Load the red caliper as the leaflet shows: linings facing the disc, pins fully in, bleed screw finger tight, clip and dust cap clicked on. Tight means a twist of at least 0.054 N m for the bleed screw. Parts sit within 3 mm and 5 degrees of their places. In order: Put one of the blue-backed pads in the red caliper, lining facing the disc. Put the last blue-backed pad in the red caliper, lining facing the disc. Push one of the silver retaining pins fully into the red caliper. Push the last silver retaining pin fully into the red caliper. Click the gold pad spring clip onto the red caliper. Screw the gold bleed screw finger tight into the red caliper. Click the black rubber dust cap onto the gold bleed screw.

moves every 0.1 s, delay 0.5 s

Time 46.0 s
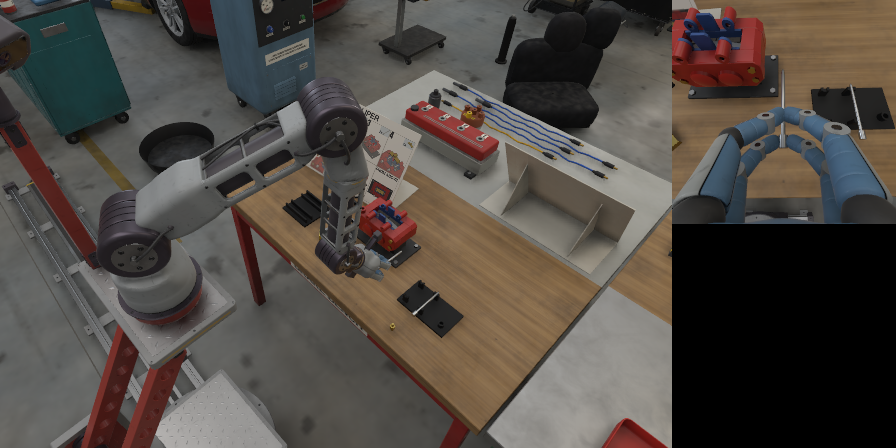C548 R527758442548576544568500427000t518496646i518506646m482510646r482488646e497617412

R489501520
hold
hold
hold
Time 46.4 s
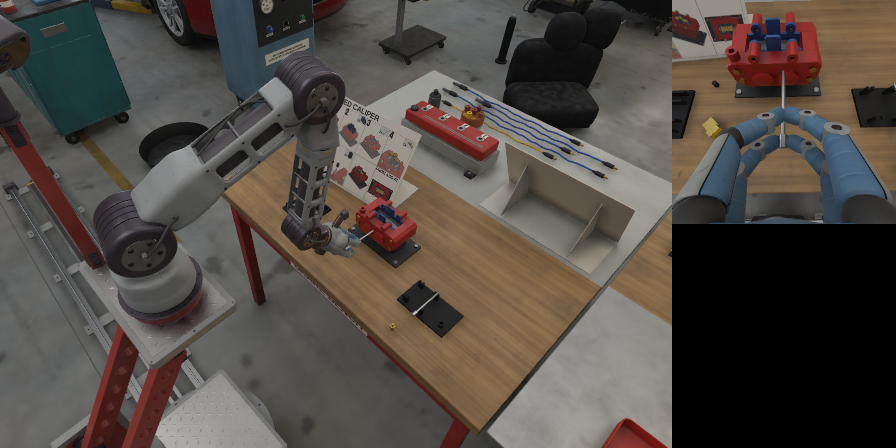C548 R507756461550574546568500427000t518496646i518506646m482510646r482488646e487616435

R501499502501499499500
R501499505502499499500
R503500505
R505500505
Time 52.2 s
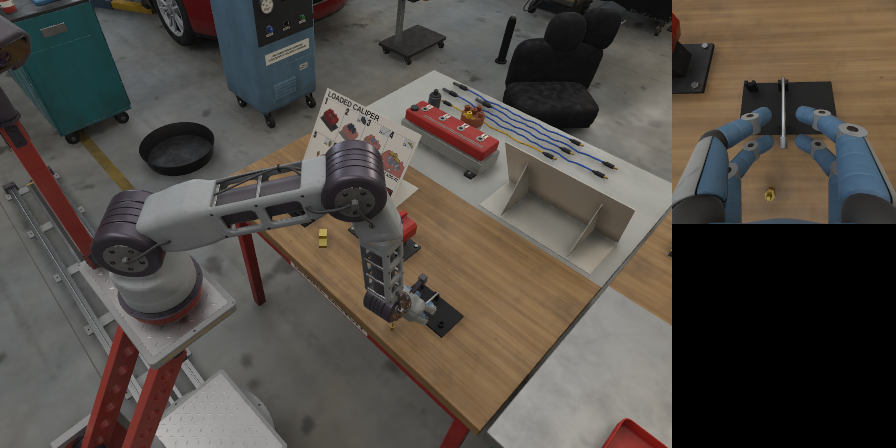C548 R557773415547577544569500427026t518479646i518521647m482521647r482479647e507633388

Rr500505500
Rt500505500i500495500m500495500r500505500
Rt500505500i500495500m500495500r500505500
Rt500505500i500495500m500495500r500505500
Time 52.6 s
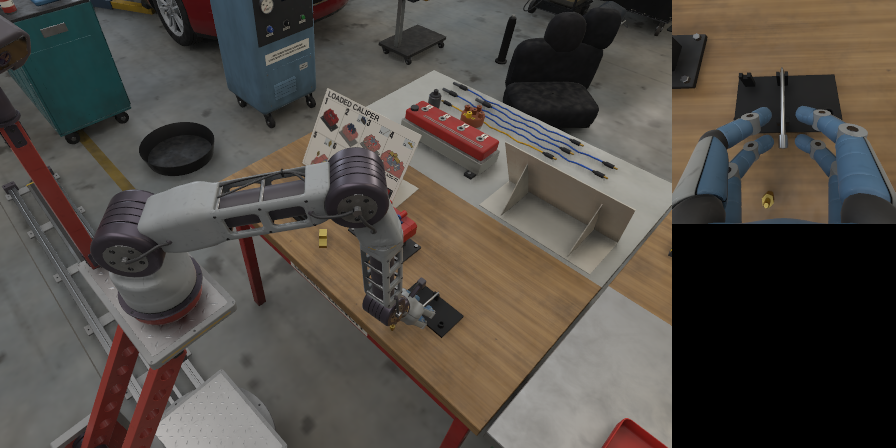C548 R557776415547577543568500427026t518479646i518521647m482521647r482479647e508636388

Rt500505500i500495500m500495500r500505500
Rt500505500i500495500m500495500r500501500
Rt500505500i500495500m500500499
Rt500505500i500495500m500500499
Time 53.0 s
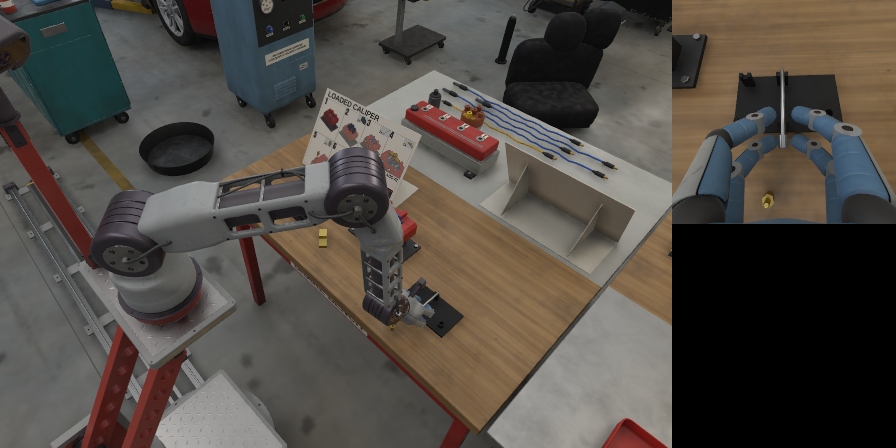C548 R557776415547577543568500427015t518485646i518516647m482515647r482485647e508636388

Rt500502500i500497500m500498499r500503499
Rt500503498i500494497m500491497r500509497
Rt500508495i500487493m500483493r500517493
Rt500513492i500480488m500476488r500524488
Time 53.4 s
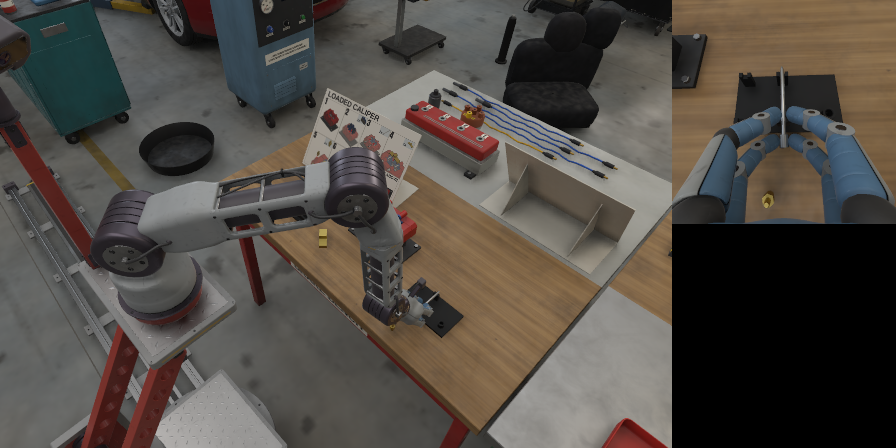C548 R557776415547577543568500427002t518491647i518510647m482512647r482487648e508636388

Rt500514493i500480489m500476488r500524488
R500498500t500513493i500480489r500524488
R499485501
R496472503
R484465514501500499500
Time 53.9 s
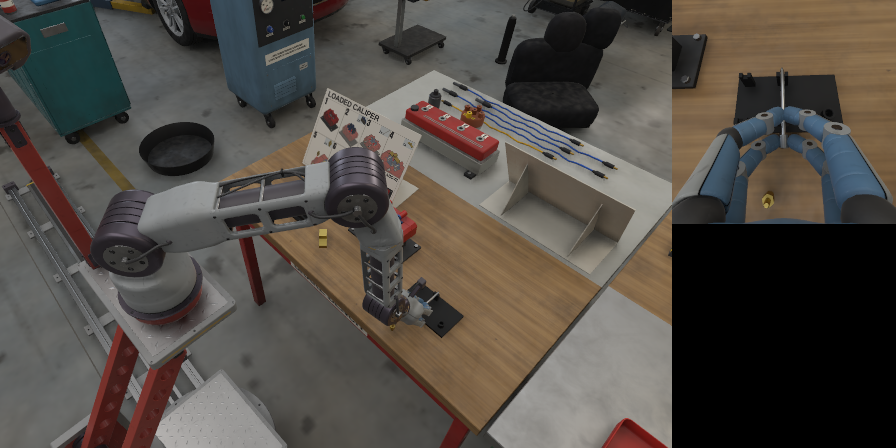C548 R557776415547577543568500427000t518495645i518506646m482511646r482488647e508636388

R470465526
R459472534501500499500
R454482538501500499500
R452490541502500498500
R453493542502500498500
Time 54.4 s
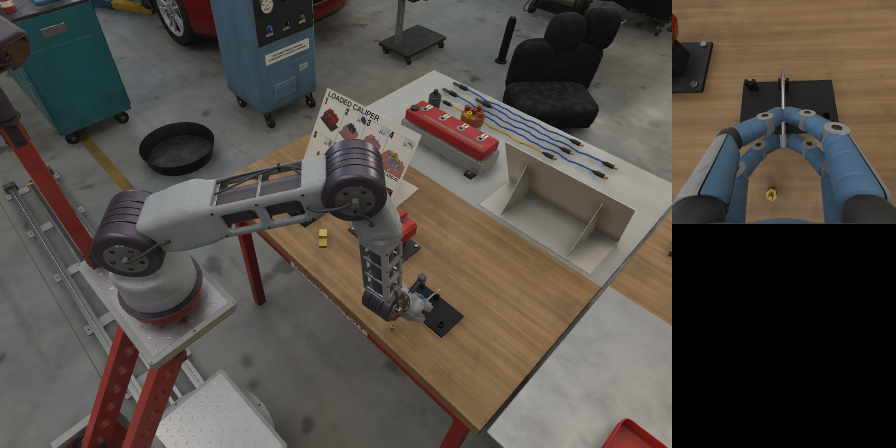C548 R556770416547577543568500427000t518495645i518506645m482510646r482488647e506630389

R454496542502500498500
R456498543
R466500539501500499500
R478500533
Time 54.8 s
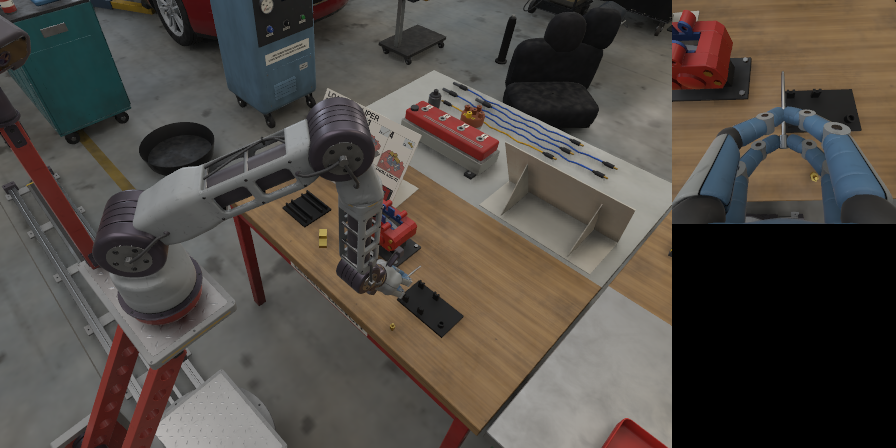C548 R540758429548576544568500426000t518495645i518506645m482510646r482488647e500617400

R490500519
R497500507
hold
hold
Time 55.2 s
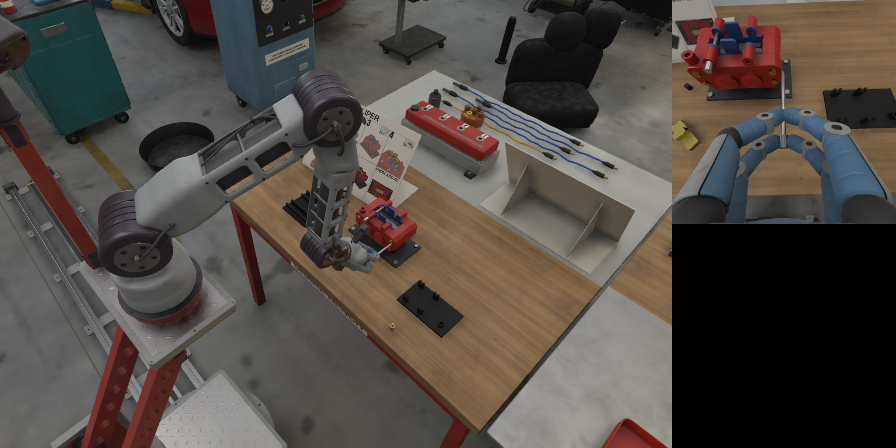C548 R520756448550573546568500426000t518495645i518506645m482510646r482488647e494616421

hold
R500500501501499498500
R501501501502499497500
R503501503
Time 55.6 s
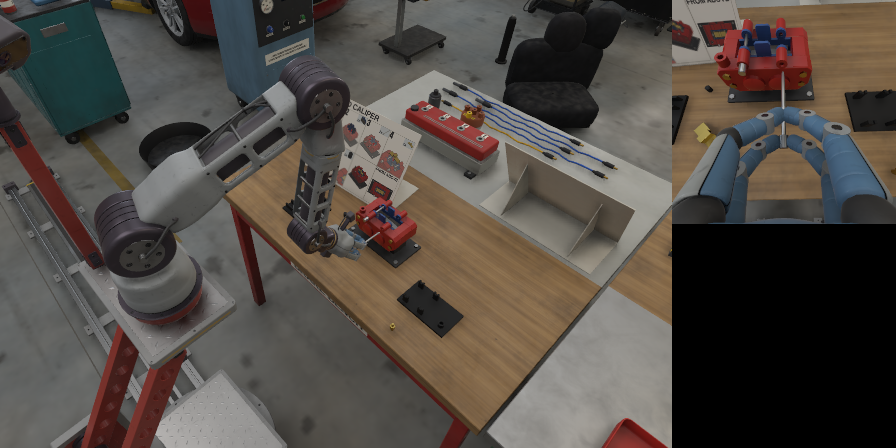C548 R514756457551573546567500426000t518495645i518506645m482510646r482488647e489617432

R505500504
R506500507
R508500508
R512500511
R515499513
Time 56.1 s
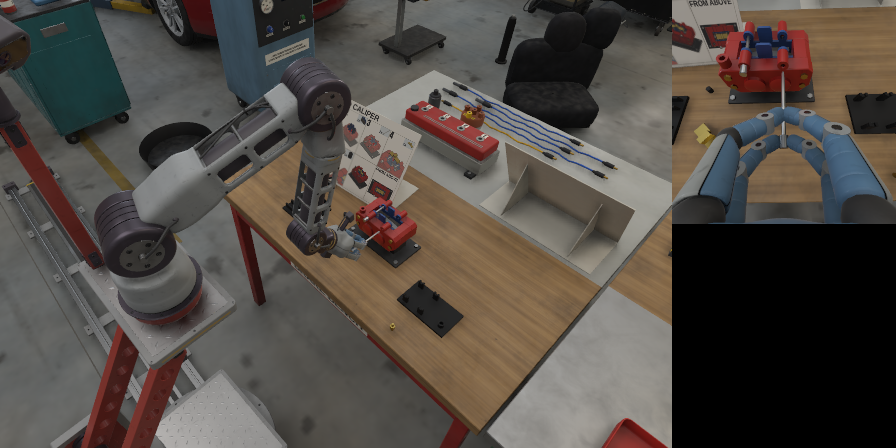C548 R514756457552571548568500427000t518495645i518506645m482510646r482488647e490618432

R516499515
R518499516
R519500517
R519500517
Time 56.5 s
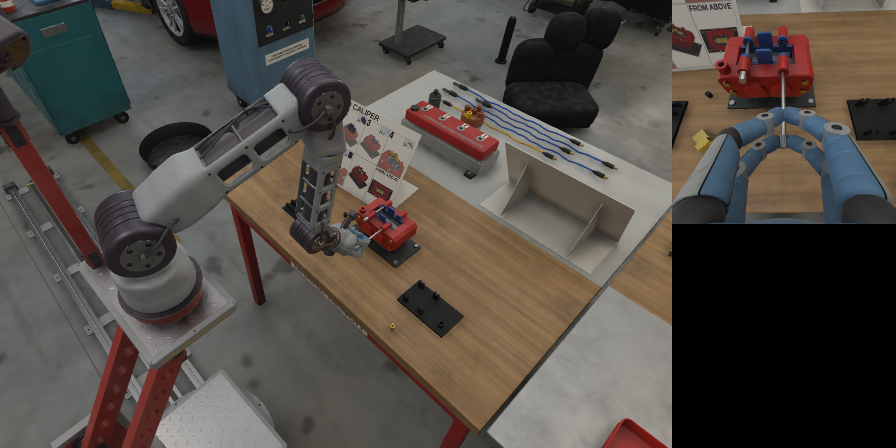C548 R517756460552570548568500427000t518495645i518506645m482510646r482488647e489618433

R518499517
R517499516
R514500513
R510500510
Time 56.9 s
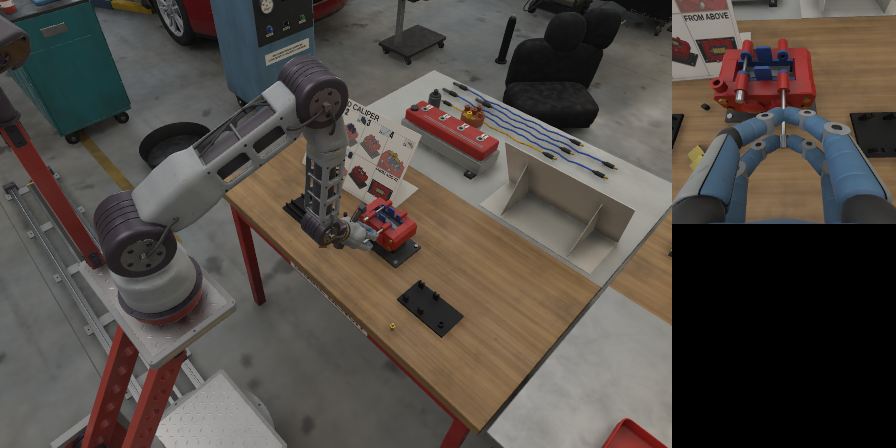C548 R524756466552570548568500427000t518495645i518506645m482510646r482488647e488618435

R507500507
R504500505
R502500503
hold
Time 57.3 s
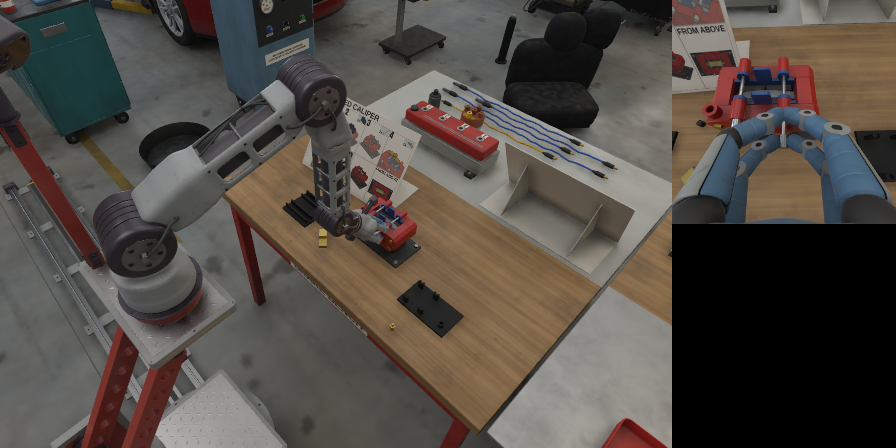C548 R532756473552570548568500427000t518495645i518506645m482510646r482489647e488619437

hold
R501500501501500499500t500510494i500483491m500479490r500521489
R500500500t500501498i500494496m500490495r500510495
R500500500501500499500t500491501i500508500m500503499r500498499
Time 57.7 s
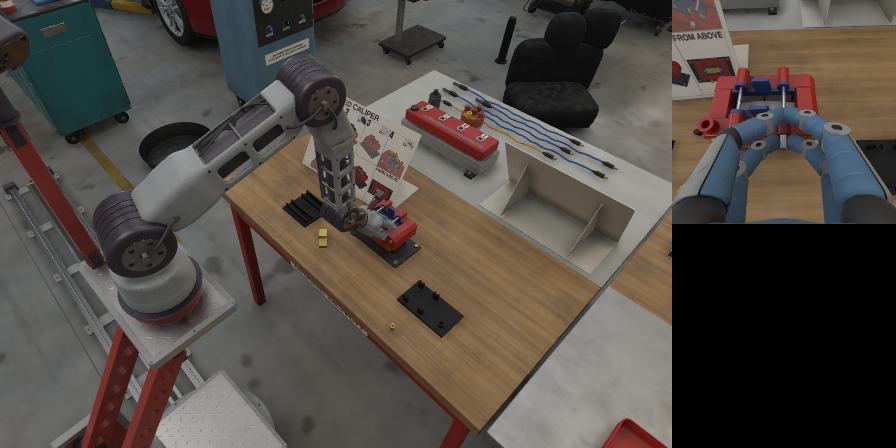C548 R535756476552571548568499427000t518495645i518506645m482510646r482489647e487619437

Rt500488501i500513501m500507500r500493500
Rt500490502i500512502m500508501r500493500
hold
R499498499m500502500r500498500
R497488500500502500500t500496500i500505500m500504500r500496500
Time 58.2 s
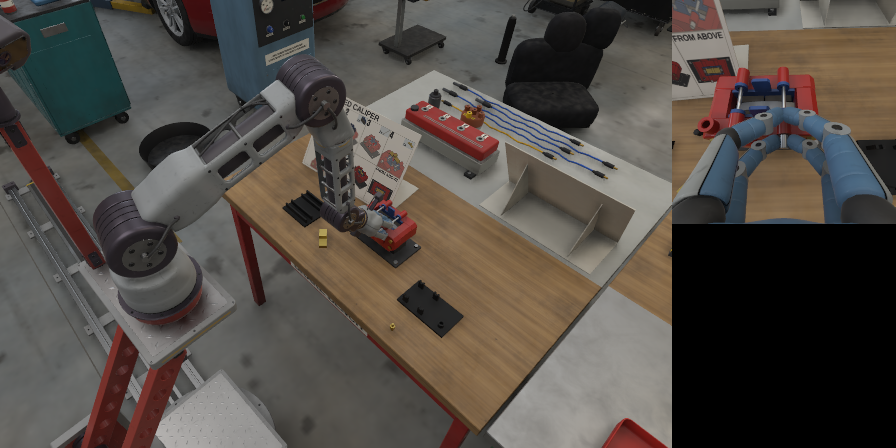C548 R535756476552570548568499427000t518493645i518505645m482511646r482488646e487619437

R491478503500504500500t500495500i500505500m500504500r500496500
R473480511499509501500
R456491516498515502500
R450502519497519503500r500499500
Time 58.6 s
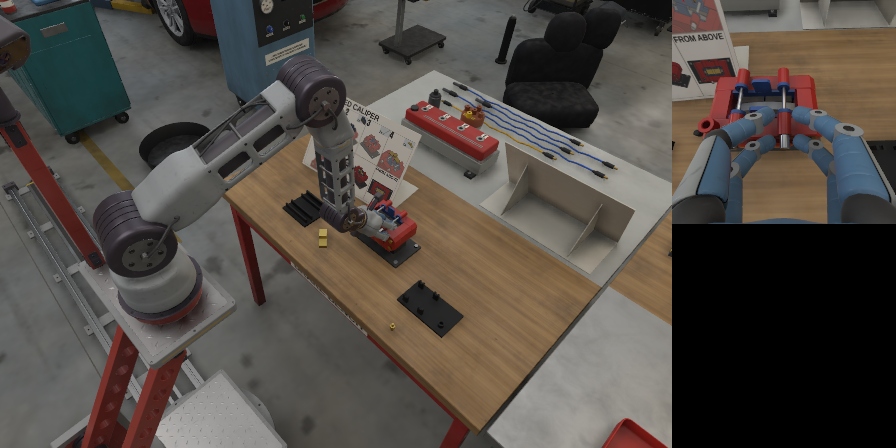C548 R535756476553570548568499427019t518482647i518518646m482519647r482482646e487619437

R454510517498522503500
R457516516498524503500
R459520515498525504500
R458526515499524504500
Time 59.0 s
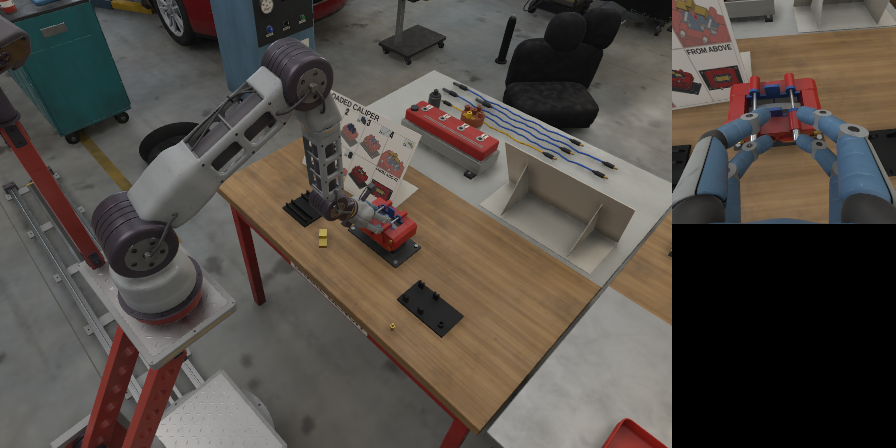C548 R527749479556571543561500420028t518478647i518522646m482522647r482478646e481612440

R459532515499521504500
R468534512499516503500
R480532507499511502500
R491520503
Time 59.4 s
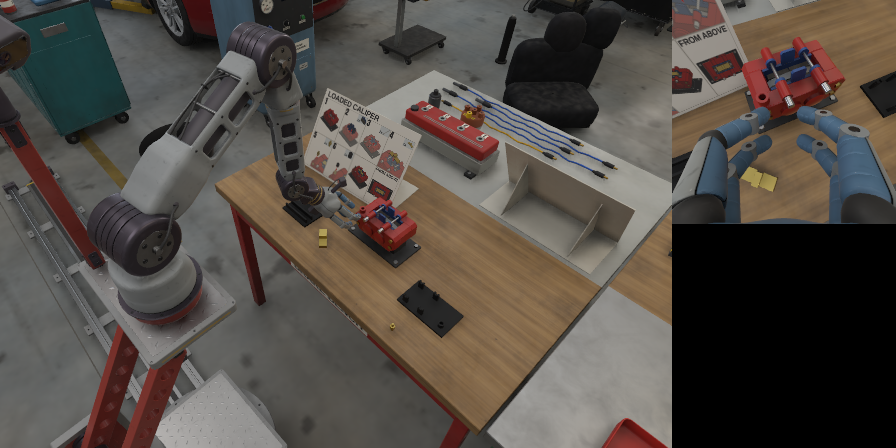C548 R507754485563575521532500405029t518477647i518523646m482523647r482477646e462613460

R498507501500501500500
R500500500
hold
R500501500
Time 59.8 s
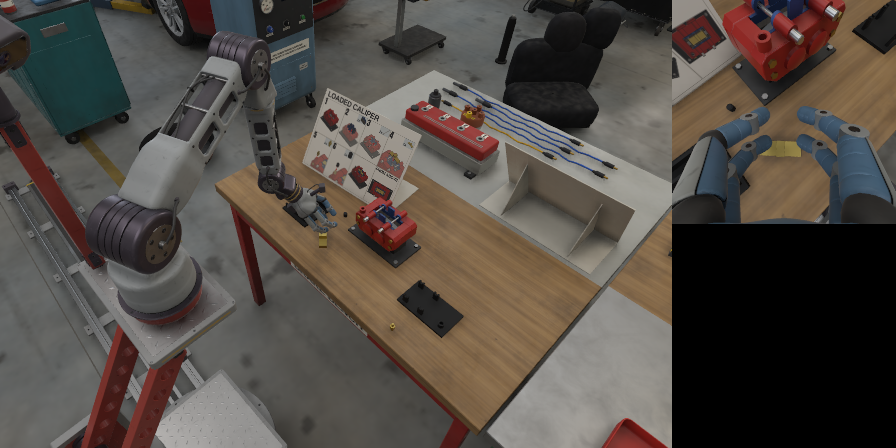C548 R492767490563578503504500400029t518477647i518523646m482523647r482477646e447623475

R500509501
R501518503
R501523503
R500522501
R499513500
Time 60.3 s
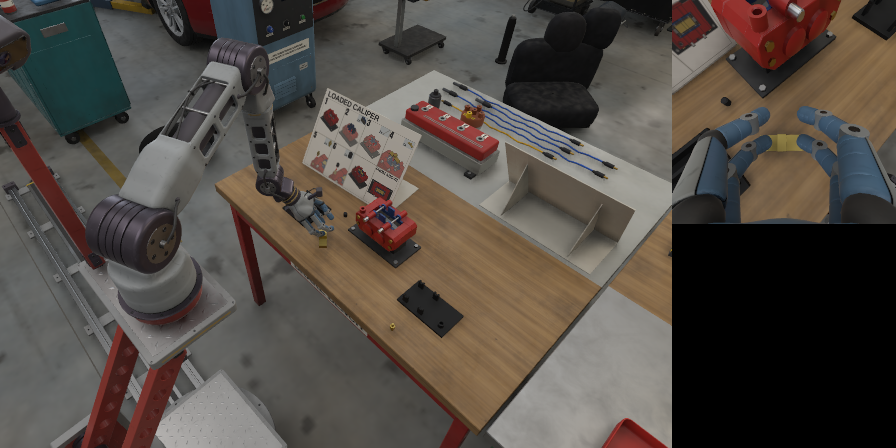C548 R491770491563578501502500400029t518477647i518523646m482523647r482477646e446628478

R500504500
hold
Rt500503500i500499500m500498500r500501500
Rt500506500i500495500m500495500r500505500
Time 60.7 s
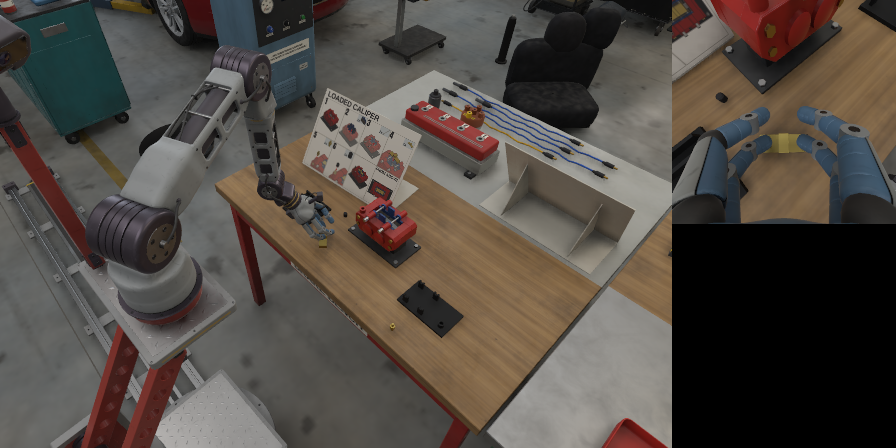C548 R491777491562578501502499400029t518477647i518523646m482523647r482477646e446635480

Rm500495500
Rt500506500i500495500m500495500r500505500
Rt500506500i500495500m500495500r500505500
Rt500506500i500495500m500495500r500505500
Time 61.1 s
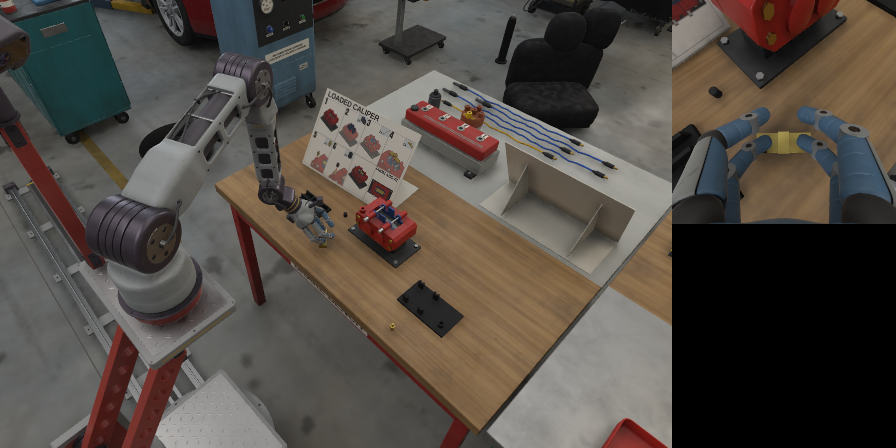C548 R491780492563578501502500400029t518477647i518523646m482523647r482477646e447638480

Rt500506500i500495500m500495500r500505500
Rt500506500i500495500m500495500r500505500
Rt500506500i500495500m500499500r500500499
Ri500495500r500500499
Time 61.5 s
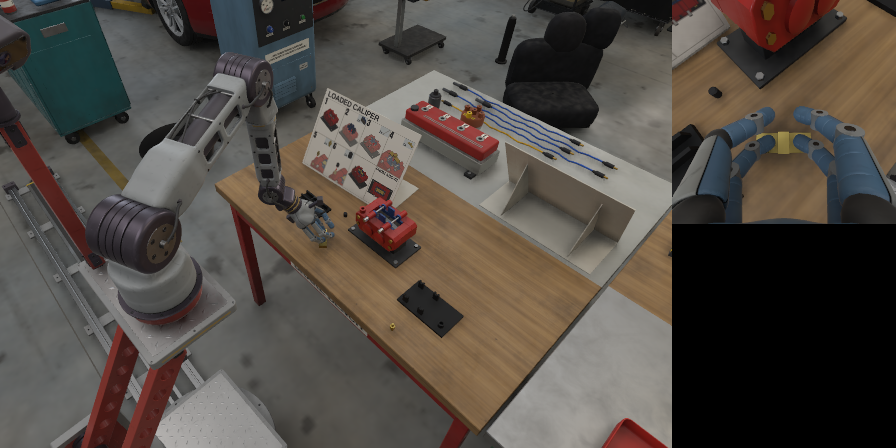C548 R491780491562578501502500400018t518484647i518518646m482518647r482482646e447638480

Ri500495500
Ri500495500
Rt500505498i500495498m500493498r500505499
Rt500514493i500482490m500480491r500518492
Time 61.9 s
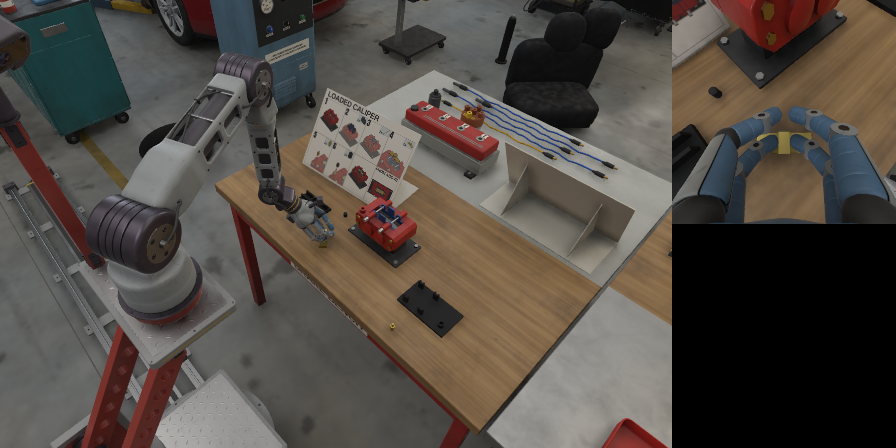C548 R491780491562578501502500400005t518492647i518512647m482514647r482486647e447638480

Rt500523486i500470480m500467481r500531483
Rt500528480i500462471m500460472r500539474
Rm500461473
R500498500i500463472
R501485500
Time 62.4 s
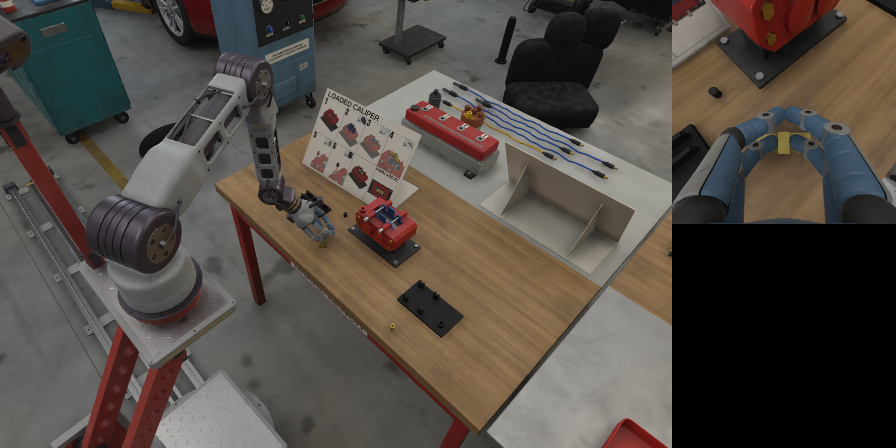C548 R491780491562578501502500400000t518495647i518508647m482512647r482486646e447638480

R503469500500497500500
R513455500501492500500
R525448500500487501500
R538450499500481501500
R547456499500476500500
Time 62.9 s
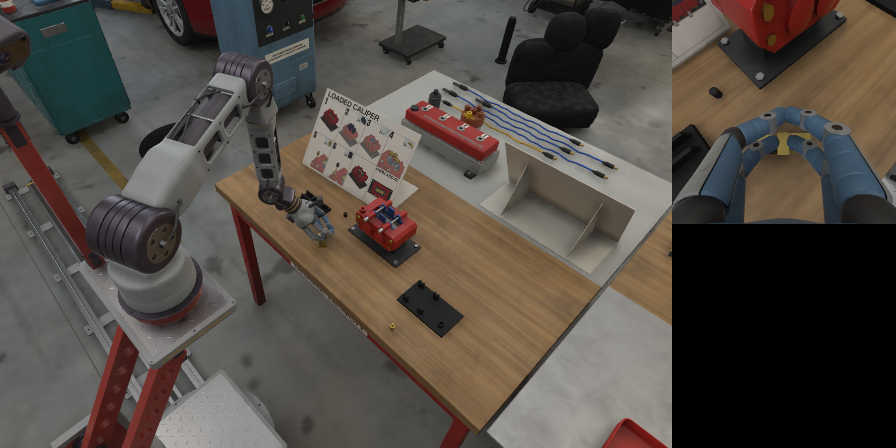C548 R491779491562578501502499400000t518498645i518507646m482510646r482487645e447638480

R553464499500473500500
R555471500501473500500
R559479500501476500500
R559486500501480500500
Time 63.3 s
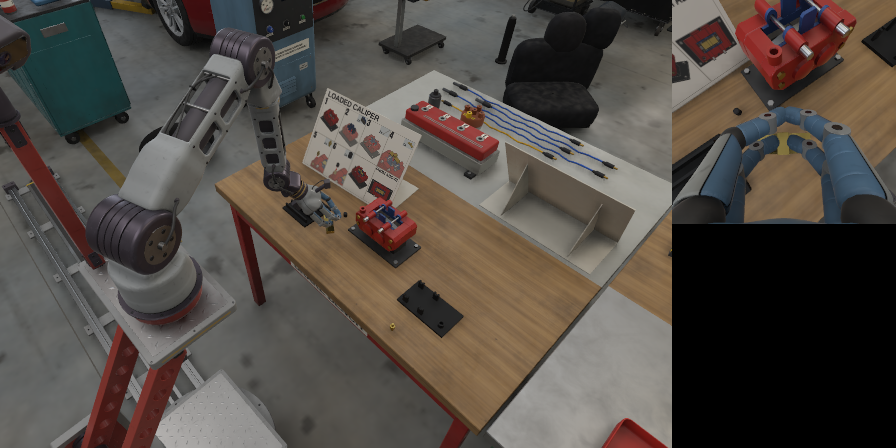C548 R498760492561578510517500401000t518498645i518507646m482510646r482487645e450621472

R551498499500486500500
R538508499500491500500
R521509500
hold
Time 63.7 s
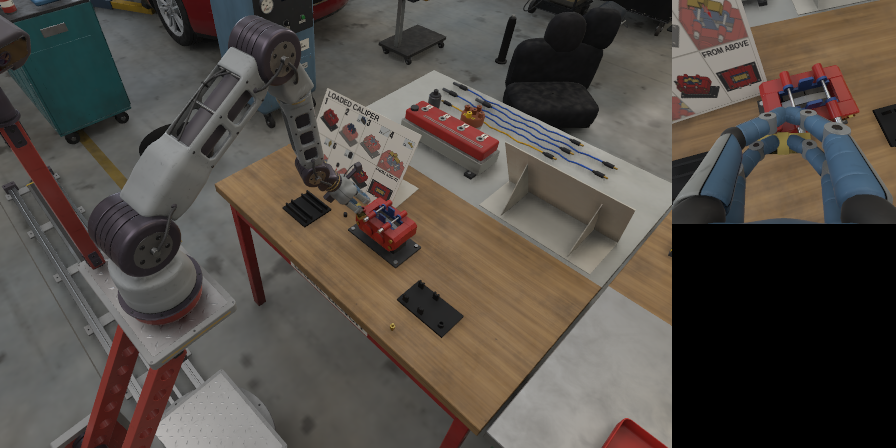C548 R521745492553578533553500415000t518498645i518507646m482510646r482487645e465607453

R500499501500499500500
hold
R500500500
hold
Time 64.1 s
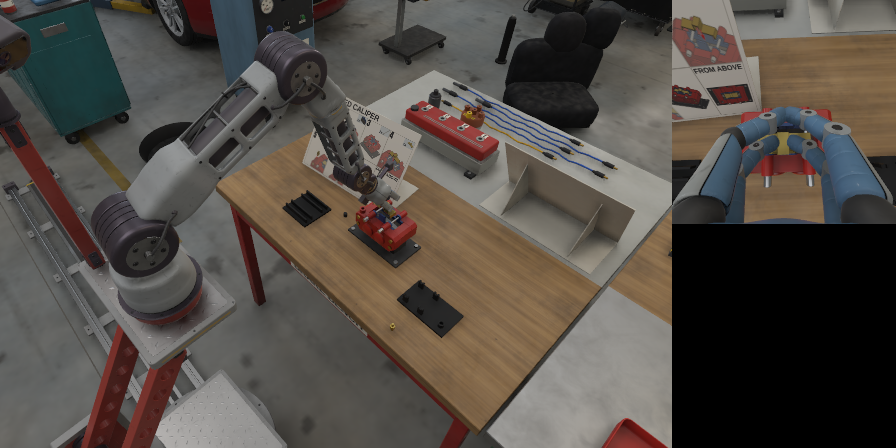C548 R540745492546578542567500426000t518498645i518507646m482510646r482487645e478610442

hold
hold
R501502501500501500500
R502505501501502500500
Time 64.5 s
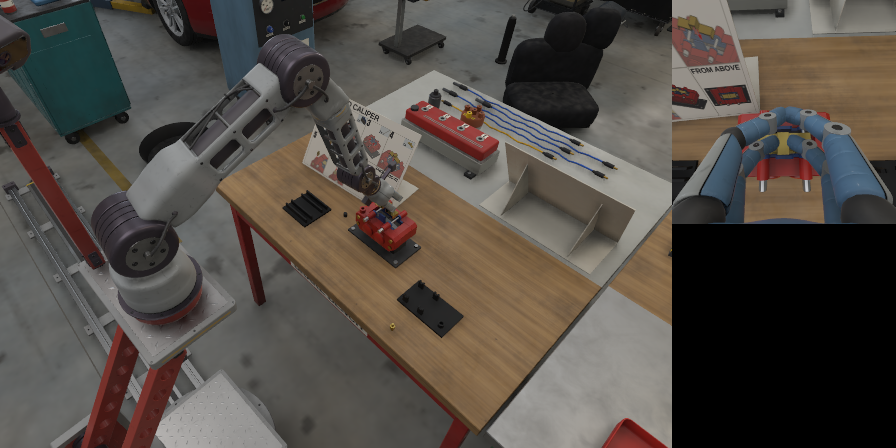C548 R541745492546578542568500427000t518498645i518507646m482510646r482487645e479611442

R501508501
R500510500
R500511500
R500510500
R500508500
R500508500
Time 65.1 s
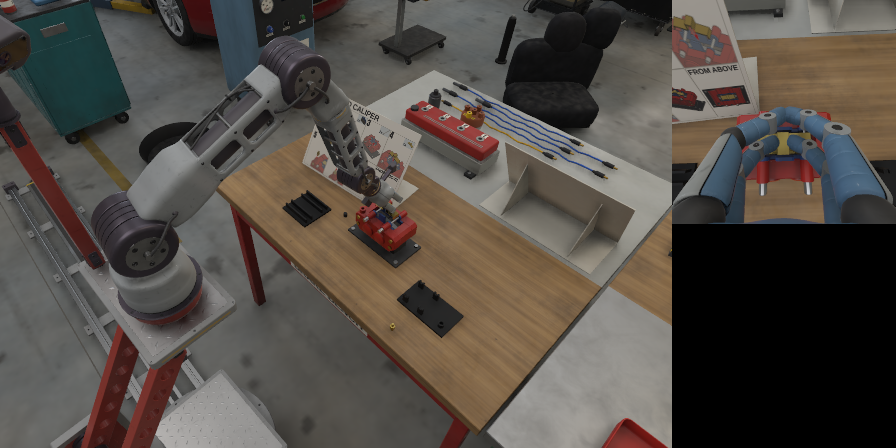C548 R541747492546578542567500426000t518498645i518507646m482510646r482487645e480612442

R500506500
R500504500
Rr500538476
Rm500462474
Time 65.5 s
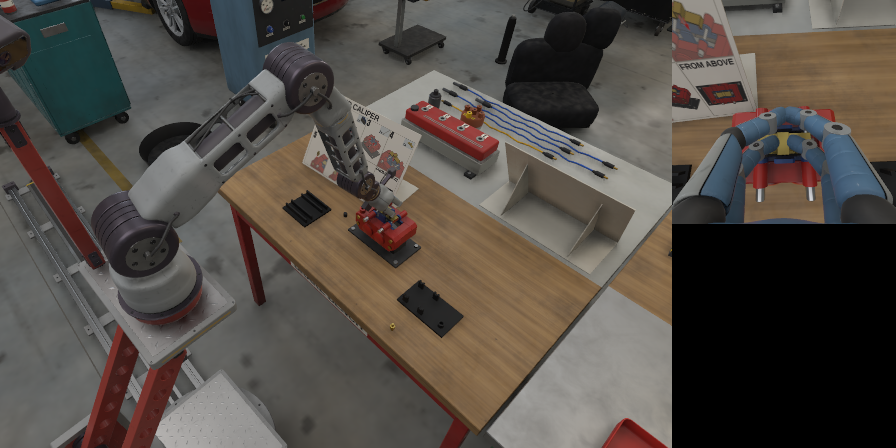C548 R541751492546578542567500426000t518498645i518507646m482510646r482487645e481616443

hold
hold
R500502500t500523484i500466476m500465477r500535479
R499500500t500507494i500483490m500482490r500520491
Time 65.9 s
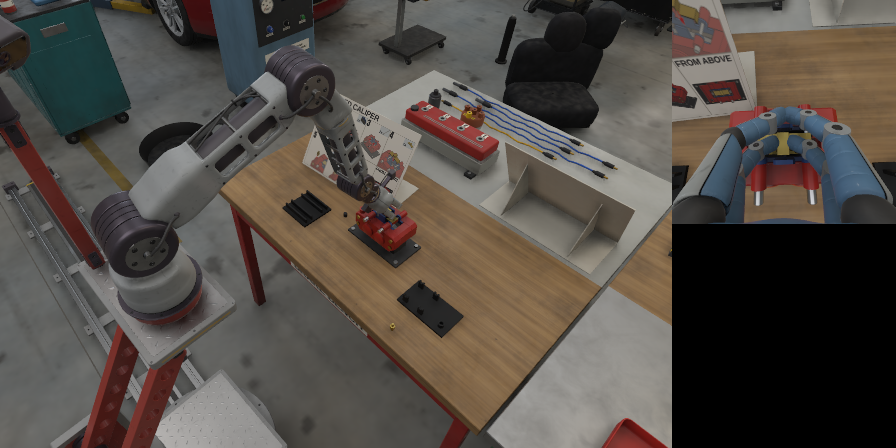C548 R541753492546578542567500426000t518498645i518507646m482510646r482487645e482618444

Rt500489500i500506499m500503499r500500499
Rt500483501i500515501m500510501r500492501
Rm500511501r500491501
Rm500509501r500492502
R500498499t500498501i500503501m500503501r500498501
R501489494498498499500i500501500
R501480485496495498500m500499500
R501485466490489497500
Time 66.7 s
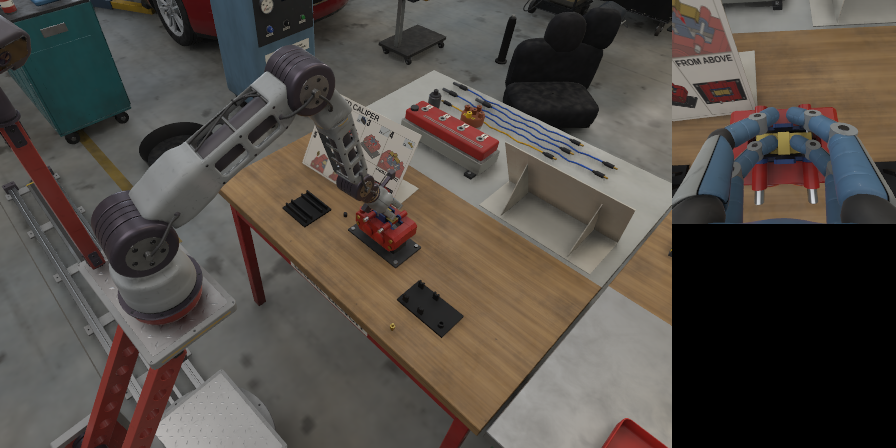C548 R541753492546578542567500426014t518484646i518514645m482516646r482483646e482617444

R501496447484483496500
R501503442479476495500t500500499
R501506446477470494500
R502507454478468494500
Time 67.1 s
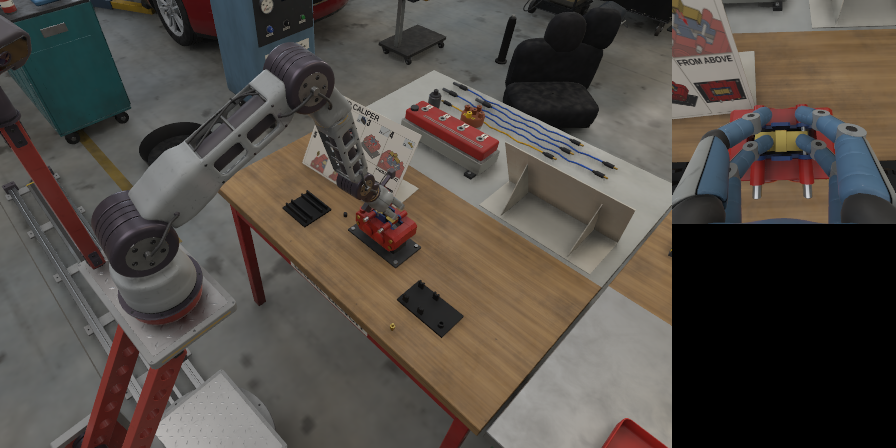C548 R541750491546578541569498427024t518480647i518520647m482521647r482479647e482616443

R501507459479467495500
R501508464479466495500
R501508466480466495500
R501508467480466495500
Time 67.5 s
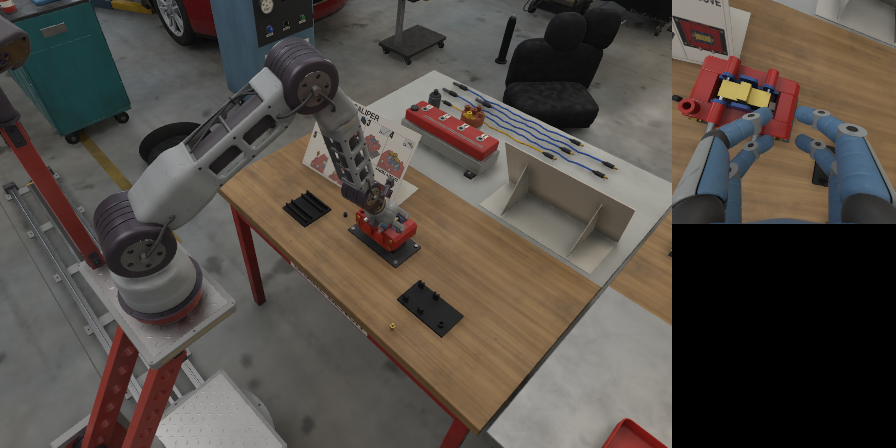C548 R542748469541585534585477453024t518480647i518520646m482521647r482479647e484608432

R501508467481465496500
R501509467481465497500
R501510466482465498500
R501511465483467499500
